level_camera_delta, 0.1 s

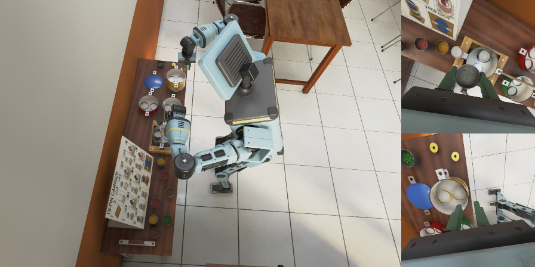R 43 1410 1240, 0 100 0, 100 0 4, 28. L -50 1399 749, -25 97 -5, -16 1 99, 51. Base. Camera 1586, 9 88 47, 100 -10 0

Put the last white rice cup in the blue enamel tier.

R500500500500500500500 L496522540500511500496 B500500500
